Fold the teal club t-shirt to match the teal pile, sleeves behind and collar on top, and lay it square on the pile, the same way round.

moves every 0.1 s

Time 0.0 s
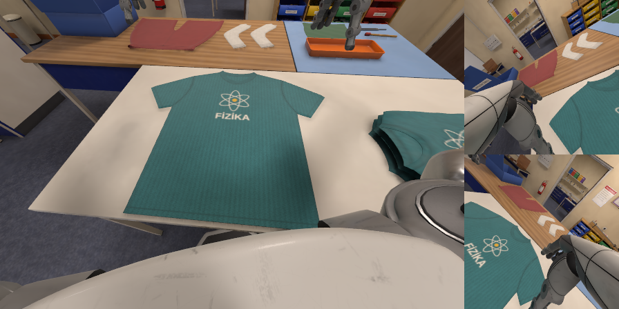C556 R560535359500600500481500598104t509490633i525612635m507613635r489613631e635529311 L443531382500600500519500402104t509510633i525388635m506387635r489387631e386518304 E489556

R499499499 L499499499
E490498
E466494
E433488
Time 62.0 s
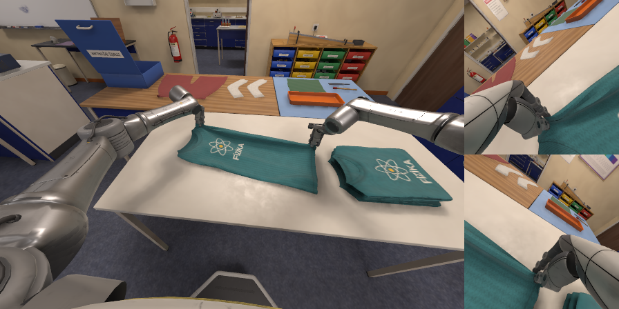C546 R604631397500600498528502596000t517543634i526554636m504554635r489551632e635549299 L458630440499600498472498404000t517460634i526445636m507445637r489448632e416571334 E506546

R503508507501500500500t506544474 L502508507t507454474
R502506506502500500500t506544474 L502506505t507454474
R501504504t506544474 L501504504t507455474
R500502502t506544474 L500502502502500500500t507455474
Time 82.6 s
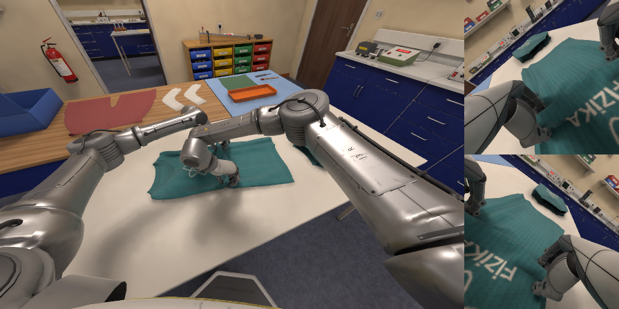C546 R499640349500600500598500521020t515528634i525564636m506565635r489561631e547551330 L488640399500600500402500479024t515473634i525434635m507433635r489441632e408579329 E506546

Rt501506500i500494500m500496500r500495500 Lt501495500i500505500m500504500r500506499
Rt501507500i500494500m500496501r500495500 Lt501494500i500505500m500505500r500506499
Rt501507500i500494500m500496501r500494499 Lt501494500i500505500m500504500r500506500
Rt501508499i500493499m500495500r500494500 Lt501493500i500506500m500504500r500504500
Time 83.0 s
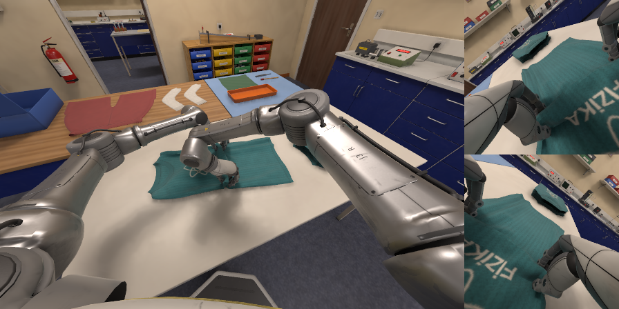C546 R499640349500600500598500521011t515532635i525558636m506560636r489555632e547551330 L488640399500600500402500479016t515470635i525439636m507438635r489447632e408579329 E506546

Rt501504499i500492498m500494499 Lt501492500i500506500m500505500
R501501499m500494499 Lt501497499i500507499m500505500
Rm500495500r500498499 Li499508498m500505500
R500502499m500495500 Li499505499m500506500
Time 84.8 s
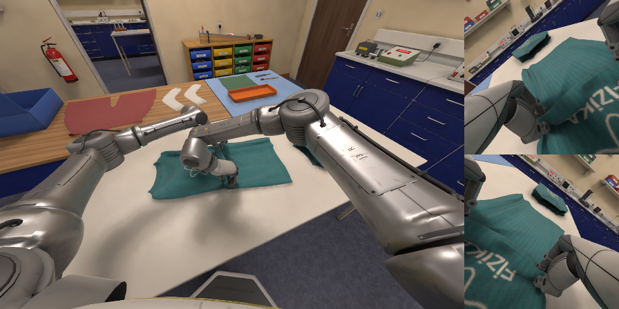C546 R499640349499600500598500521002t516535635i525552635m506555635r488553632e547551330 L488640399500600500402500479004t516466634i525447635m503446635r489448632e408579329 E506546

Rt507549475m499484492 Lt507453476
Rt507549474i492476486 Lt507453476m501515492
Rt507549474 L501503498t507452476i492526486
Rt507550474 Lt507452476m499516492
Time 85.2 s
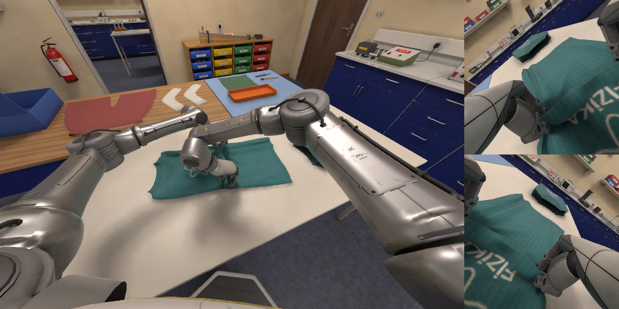C546 R499640349499600500598501521002t516535635i525552635m505554636r488553632e547550330 L488640399500600500402500479004t516466634i525448635m507446636r489448632e408579329 E506546

Rt507549474 Lt507452475
Rt507549474 Lt507451475
Rt507549474 Lt507451475m498517491
Rt507549474 Lt507451475
Rt507549474 Lt507451475
Rt507549474 Lt507451475
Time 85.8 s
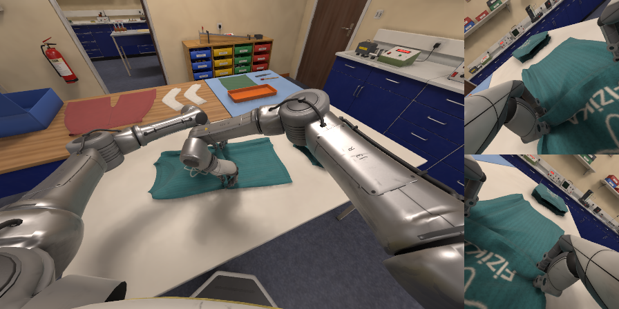C546 R499640348499600500598501521002t516535635i525552635m505554636r488553632e547550330 L488640399500600500402500479004t516467635i525448635m508446636r489448632e408579329 E506546

Rt507549474 Lt507450475m497516491
Rt507549474 Lt507450475
Rt507549474 L500504498t507450474
Rt507549474 Lt507450474
Rt507549474 Lt507450474
Rt507549474 Lt507450474
Rt507549474 Lt507450474
Rt507549474 Lt507450474
Rt507549474 Lt507450474
Rt507549474 Lt507450474
Rt507549474 Lt507450474
Rt507549474 Lt507450474
Rt507549474 Lt507450474
Rt507549474 Lt507450474
Rt507549474 Lt507450474
Rt507549474 Lt507450474
Rt507549474 Lt507450474
Rt507549474 Lt507450474
R501501499t507549474 Lt507450474
R501500499t507549474 L501502499t507450474
R501498499t507549474m500484491 L501500499t507450474
R501495499t507549474 L501497498t507450474
R501491499t507549474 L500493498t507450474
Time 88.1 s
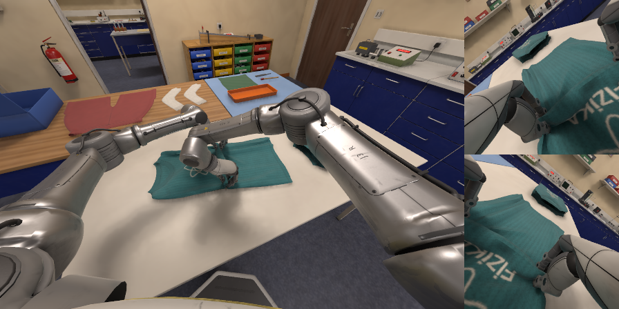C546 R499639348500600500598500521002t516535635i525552635m506555636r488553632e547550330 L488639398500600500402500479004t516466635i525448635m507446636r489448632e408578329 E506546

R501488499t507549474 L500489499t507450474
R501486499t507549474 L501485499t507450474
R501484499t507549474 L501483499t507451474
R501482499t507549474 L501481499t507451474
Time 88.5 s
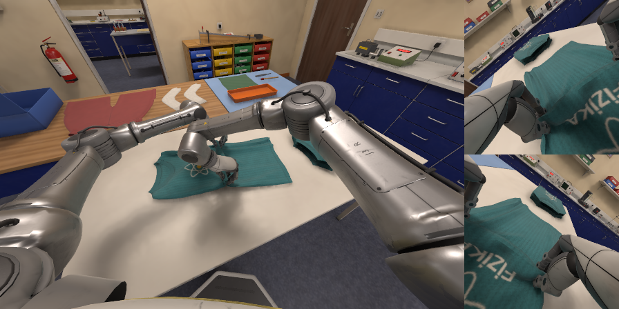C546 R499633348500600500598500521002t516535635i525552635m506555636r488553632e548546330 L488634398500600500402500479004t516466635i525448635m507446636r489448632e406576329 E506546

R501481499t507549474 L501480499t507451474
R501479499t507549474 L501479498t507450474
R501479498t507549474e499483499 L501478499t507450474
R501479498t507549474e496479498 L500478499t507450474
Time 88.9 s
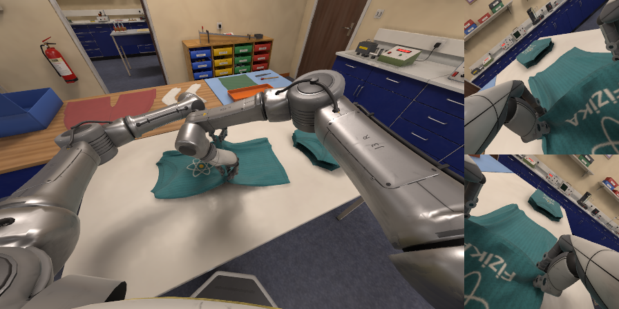C546 R499625348500600500598500521002t516535635i525552635m506555636r488553632e549539330 L488625398500600500402500479004t516466635i525448635m507446636r489448632e405572330 E506546

R501479499500501499500t507549474e497479497 L500479499t507450474
R501478499t507549474e499485498 L501479499499500500500t507450474
R501479499t507549474 L502478499t507450474
R501479499t507549474e501483497 L501478499t507450474
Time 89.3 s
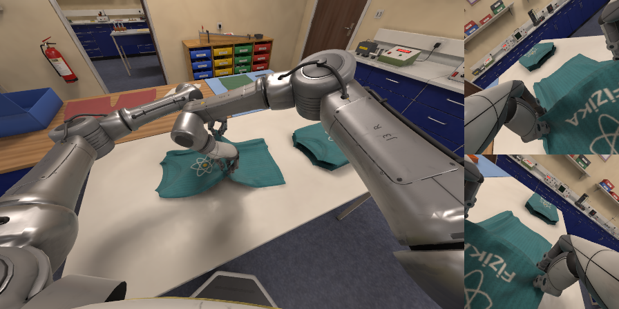C546 R499616348500600500598499520002t516535635i525552635m506555636r488553632e549532329 L488617399500600499402500479004t516466635i525448635m507446636r489448632e405567331 E506546

R501479498t507549474e498477495 L501479499t507450474
R500478498t507549474e498478495 L500478499t507451474
R501478499t507549474e499480495 L500478498t507451474
R501479499t507549474e498479494 L501479499t507450474
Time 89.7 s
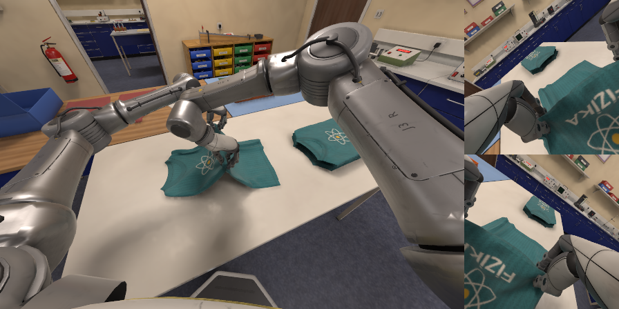C546 R499607348500600501598499520002t516535635i525552635m506555636r488553632e548522327 L488608399500600499402500479004t516466635i525448635m507446636r489448632e404563331 E506546

R501479499t507549474e498481494 L501478499t507450474
R501479499t507549474e500484495 L501478499t507450474
R501478499t507549474e502489497 L501478499t507450474
R501478498t507549474e501486495 L501478499t507450474
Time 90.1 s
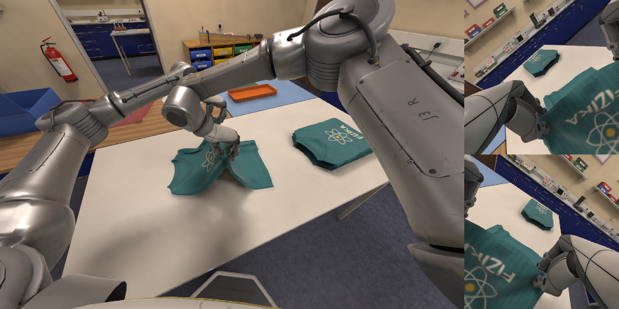C546 R499599348500600500598499520002t516535635i525552635m506555636r488553632e548514324 L488599399500600499402500479004t516466635i525448635m507446636r489448632e405558332 E506546

R501480498t507549474e497481492 L501480499t507451474
R501480499t507549474e497482492 L500480499t507451474
R501481499t507549474e500488495 L500481499t507450474
R501484499t507549474 L501483499t507450474
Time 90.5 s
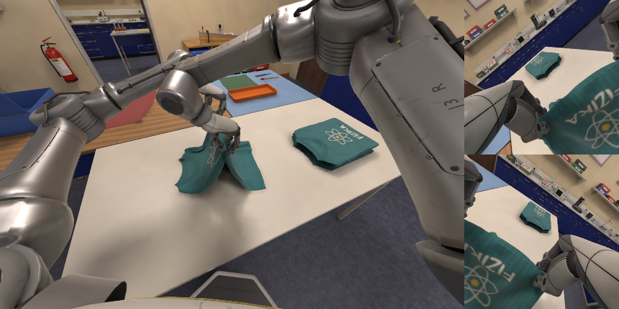C546 R499590348501600500598499520002t516535635i525552635m506555636r488553632e548506321 L488591399500600499402500479004t516466635i525448635m507446636r489448632e405554332 E506546

R501487499t507549474 L502486499t507450474
R501489499t507549474 L501488499t507450474
R501491498t507549474 L500491498t507451474
R501492498t507549474 L501492498t507451474
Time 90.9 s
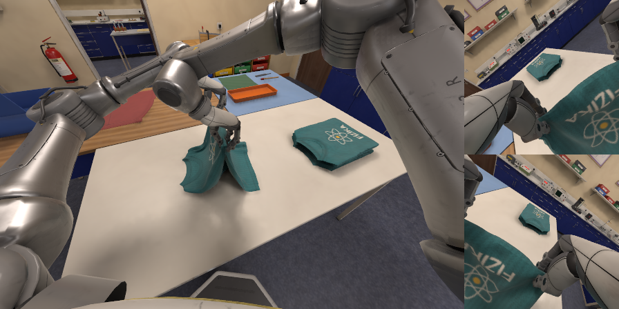C546 R499586348501600500598499520002t516535635i525552635m506555636r488553632e548504320 L487586399500600499402500479004t516466635i525448635m507446636r489448632e405552333 E506546

Rt507549474 Lt507450474
Rt507549474 Lt507450474
R501499499t507549474 L501499499t507450474
Rt507549474 Lt507451474
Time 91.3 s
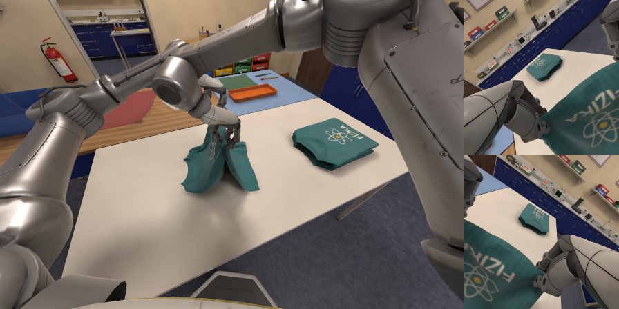C546 R499585348501600500598499520002t516535635i525552635m506555636r488553632e549503320 L488585399500600499402500479004t516466635i525448635m507446637r489448632e405551333 E506546

Rt507549474 Lt507451474
Rt507549474 Lt507450474
Rt507549474 Lt507450474
Rt507549474 Lt507450474
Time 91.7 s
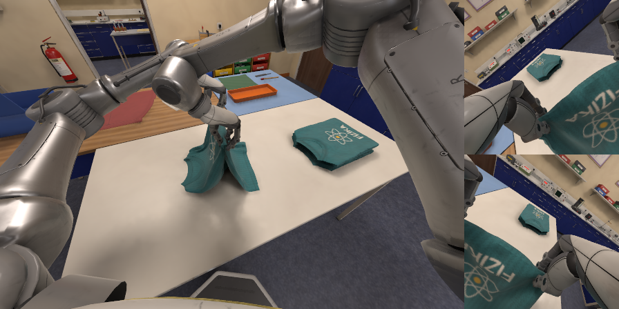C546 R499585348501600500598499520002t516535635i525552635m506555636r488553632e549503320 L488585399500600499402500479004t516466635i525448635m507446637r489448632e405551333 E506546

Rt507549474 Lt507451474
Rt507549474 Lt507451474
Rt507549474 Lt507451474
Rt507549474 Lt507450474
Rt507549474 Lt507450474
Rt507549474 Lt507451474
Rt507549474 Lt507451474
Rt507549474 Lt507451474
Rt507549474 Lt507450474
Rt507549474 Lt507450474
Rt507549474 Lt507451474
Rt507549474 Lt507451474
Rt507549474 Lt507451474
Rt507549474 Lt507450474
Rt507549474 Lt507450474
Rt507549474 Lt507451474
Rt507549474 Lt507451474
Rt507549474 Lt507451474
Rt507549474 Lt507451474
Rt507549474 Lt507450474
Rt507549474 Lt507450474
Rt507549474 Lt507451474
Rt507549474 Lt507451474
Rt507549474 Lt507451474
Rt507549474 Lt507451474
Rt507549474 Lt507451474
Rt507549474 Lt507451474
R501498498t507549474 L501497498t507451474
R500497498499499501500t507549474 L501494498501500500500t507451474
R500495498t507549474 L501492499t507451474
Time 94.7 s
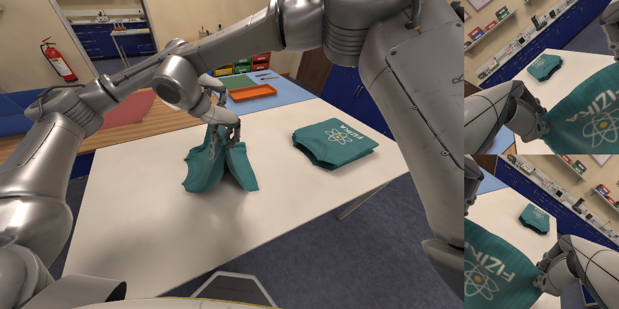C546 R499584347500600499598500521002t516535635i525552635m506555636r488553632e549503320 L488584399500600500402500479004t516466635i525448635m507446637r489448632e405551333 E506546

R501493499t507549474 L501492499t507451474
R501491499t507549474 L501491498t507451474
R501490499t507549474e497492495 L501489498t507451474
R501488498t507549474e496488493 L501487499t507451474e503492501
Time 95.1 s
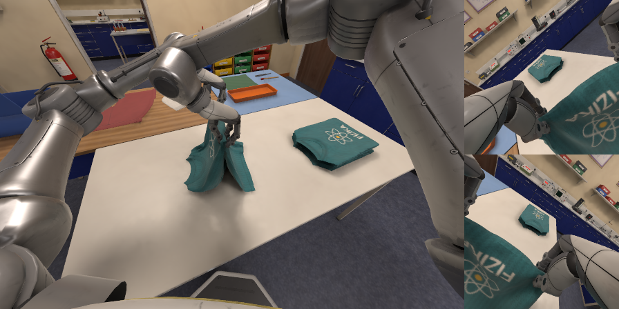C546 R499581347500600499598500521002t516535635i525552635m506555636r488553632e549500318 L488581399500600500402500479004t516466635i525448635m507446637r489448632e405549333 E506546

R501486498t507549474e497488493 L501486499t507451474
R502485498t507549474e498490494 L501484498t507451474
R501484499t507549474e500493496 L501484498t507451474
R501483499t507549474 L501483499t507451474
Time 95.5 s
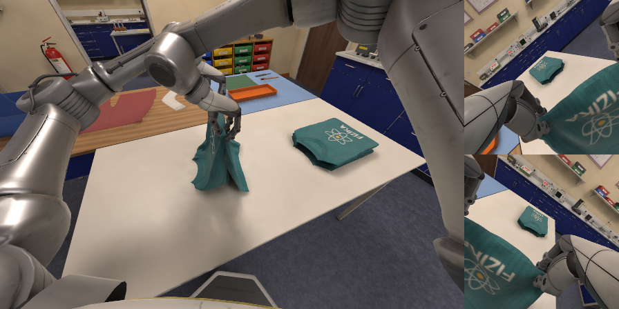C546 R499575348500600499598500521002t516535635i525552635m506555636r488553632e549495315 L488574399500600500402500479004t516466635i525448635m507446637r489448632e406545333 E506546

R501483499t507549474e499491494 L501483499t507451474
R501483498t507549474e495486490 L501483499t507451474
R501482498t507549474e496487490 L501482498t507451474
R501482498t507549474 L501481498t507451474
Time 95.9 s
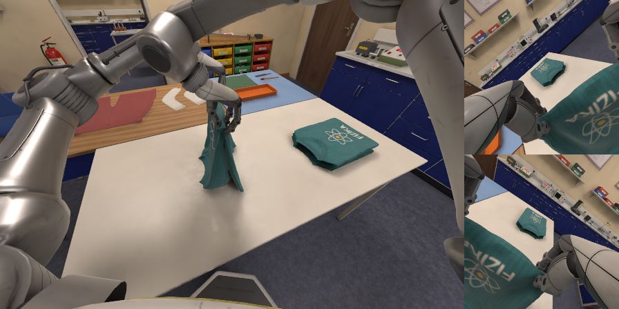C546 R499567347500600499598500521002t516535635i525552635m506555636r488553632e548489311 L488567399500600500402500479004t516466635i525448635m507446637r489448632e407541333 E506546

R502483499t507549474 L501482499t507451474
R501483499t507549474 L501483500t507451474
R501483499t507549474e497492494 L501483499t507451474
R501483498t507549474e494487489 L501482498t507451474
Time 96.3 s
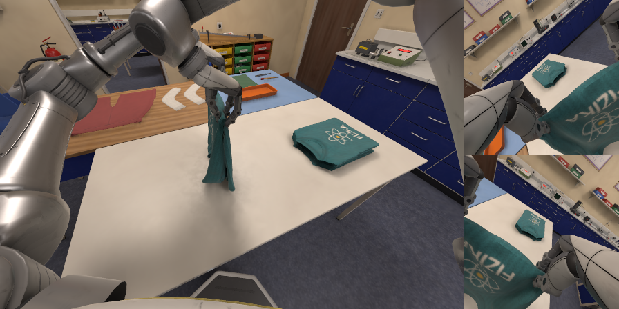C546 R499560347500600499598500521002t516535635i525552635m506555636r488553632e548486308 L488561399500600500402500479004t516466635i525448635m507446637r489448632e408538333 E506546

R501482497t507549474e495488490 L501482497t507451474
R501482497501499500500t507549474 L500482497t507451474
R502483497t507549474 L499482497501499500500t507451474
R502483497500498500500t507549474 L499483496500498500500t507451474
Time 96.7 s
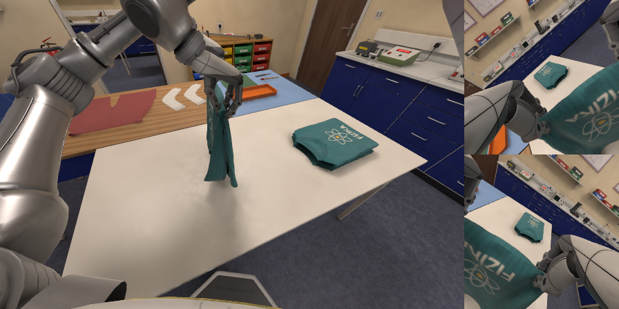C546 R499554347500600500598500522002t516535635i525552635m506555636r488553632e547481305 L487554399500600500402500478004t516466635i525448635m507446637r489448632e409534334 E506546

R501483496500498500500t507549474e499492492 L498482495500498500500t507451474
R501483495500497500500t507549474e497488487 L497482494500497500500t507451474
R501482494500497500500t507549474e498488488 L496482493500497500500t507451474
R502482493500497500500t507549474e501492492 L496482492500497500500t507451474
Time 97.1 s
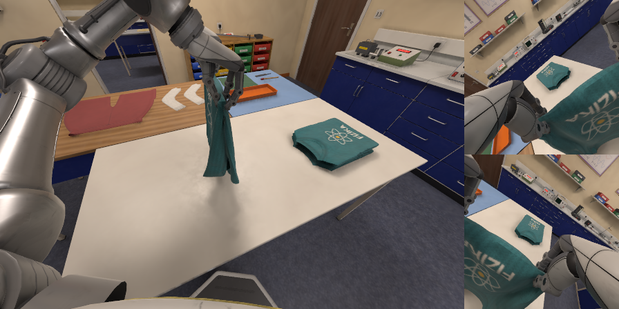C546 R499546345500600500597500526002t516535635i525552635m506555636r488553632e547476300 L485546397500600500403500474004t516466635i525448635m507446637r489448632e408531332 E506546

R503483494500497500500t507549474e503494494 L497483492500497501500t507451474
R503484495500497500500t507549474 L497485493500497501500t507451474
R502485495500497500500t507549474 L496485493500497500500t507451474
R501487495500497500500t507549474 L496486493500497500500t507451474
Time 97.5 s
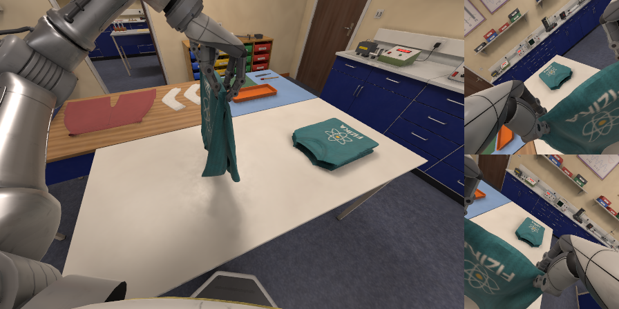C546 R499540344500600500595500530002t516535635i525552635m506555636r488553632e549472296 L483540394500600500405500470004t516466635i525448635m507446637r489448632e406527331 E506546

R501488494500497500500t507549474 L496487493500498500500t507451474
R501490495500497500500t507549474 L497489494500498500500t507451474
R502491496t507549474 L498491495500498500500t507451474
R502493497500498500500t507549474 L499493496500498500500t507451474
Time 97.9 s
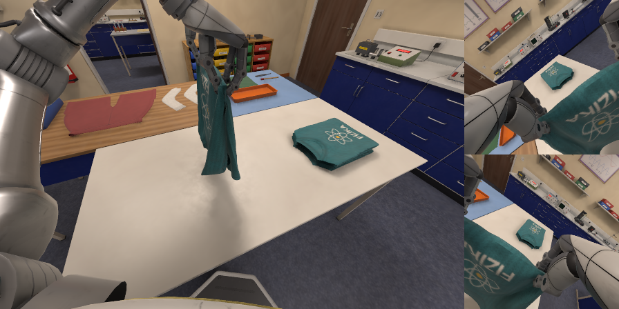C546 R500536342500600500594500534002t516535635i525552635m506555636r488553632e550470295 L482536392500600500406500467004t516466635i525448635m507446637r489448632e404525329 E506546

R502494497t507549474 L500494496t507451474
R501496497t507549474 L500496497500499500500t507451474
Rt507549474 Lt507451474
Rt507549474 L501498498t507451474
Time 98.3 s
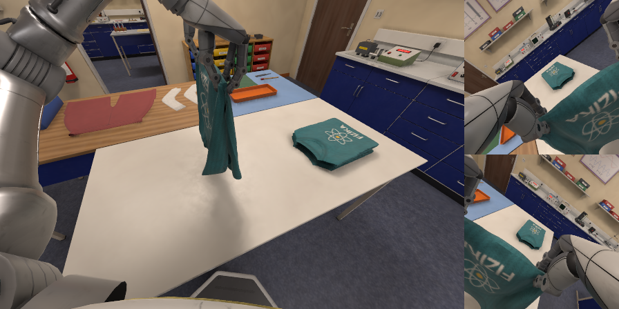C546 R500535342500600500594500534002t516535635i525552635m506555636r488553632e550470294 L481535392500600500406500465004t516466635i525448635m507446637r489448632e404525329 E506546

Rt507549474 Lt507451474
Rt507549474 Lt507451474
Rt507549474 Lt507451474
Rt507549474 Lt507451474
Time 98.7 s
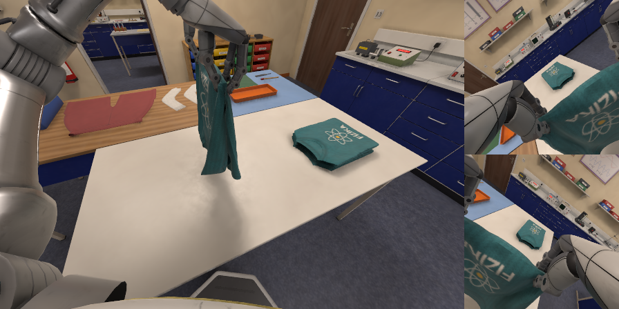C546 R500535342501600500594500534002t516535635i525552635m506555636r488553632e550470294 L481535392500600500406500465004t516466635i525448635m507446637r489448632e404525329 E506546

R502499498t507549474 L502499498t507451474
Rt507549474 Lt507451474
Rt507549474 Lt507451474
R501499498t507549474 Lt507451474
Rt507549474 Lt507451474
Rt507549474 Lt507451474
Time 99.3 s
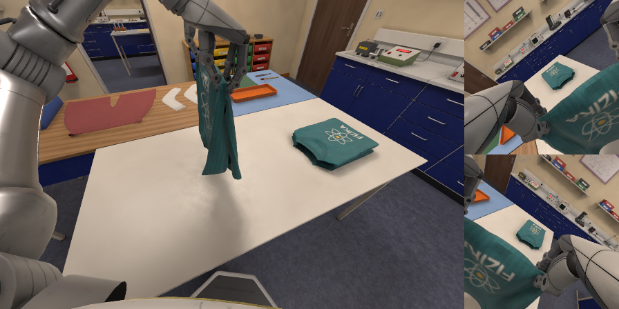C546 R500535342500600500594500534002t516535635i525552635m506555636r488553632e551470294 L482535392500600500406500465004t516466635i525448635m507446637r489448632e404525329 E506546

Rt507549474 Lt507451474
Rt507549474 Lt507451474
Rt507549474 Lt507451474
Rt507549474 Lt507451474
Rt507549474 Lt507451474
Rt507549474 Lt507451474
Rt507549474 Lt507451474
Rt507549474 Lt507451474
Rt507549474 Lt507451474
Rt507549474 Lt507451474
Rt507549474 Lt507451474
Rt507549474 Lt507451474
Rt507549474 Lt507451474
Rt507549474 Lt507451474
Rt507549474 Lt507451474
Rt507549474 Lt507451474
Rt507549474 Lt507451474
Rt507549474 Lt507451474
Rt507549474 Lt507451474
Rt507549474 Lt507451474
Rt507549474 Lt507451474
Rt507549474 Lt507451474
Rt507549474 Lt507451474
Rt507549474 Lt507451474
Rt507549474 Lt507451474
Rt507549474 Lt507451474
Rt507549474 Lt507451474
Rt507549474 Lt507451474
Rt507549474 Lt507451474
Rt507549474 Lt507451474
Rt507549474 Lt507451474
Rt507549474 Lt507451474
Rt507549474 Lt507451474
Rt507549474 Lt507451474
Rt507549474 Lt507451474
Rt507549474 Lt507451474
Rt507549474 Lt507451474
Rt507549474 Lt507451474
Rt507549474 Lt507451474
Rt507549474 Lt507451474
Rt507549474 Lt507451474
Rt507549474 Lt507451474
Rt507549474 Lt507451474
Rt507549474 Lt507451474
Rt507549474 Lt507451474
Rt507549474 Lt507451474
Rt507549474 Lt507451474
Rt507549474 Lt507451474
Rt507549474 Lt507451474
Rt507549474 Lt507451474
Rt507549474 Lt507451474
Rt507549474 Lt507451474
Rt507549474 Lt507451474
Rt507549474 Lt507451474
Rt507549474 Lt507451474
Rt507549474 Lt507451474
Rt507549474 Lt507451474
Rt507549474 Lt507451474
Rt507549474 Lt507451474
Rt507549474 Lt507451474
Rt507549474 Lt507451474
Rt507549474 Lt507451474
Rt507549474 Lt507451474
Rt507549474 Lt507451474
Rt507549474 Lt507451474
Rt507549474 Lt507451474
Rt507549474 Lt507451474
Rt507549474 Lt507451474
Rt507549474 Lt507451474
Rt507549474 Lt507451474
Rt507549474 Lt507451474
Rt507549474 Lt507451474
Rt507549474 Lt507451474
Rt507549474 Lt507451474
Rt507549474 Lt507451474 B501498500
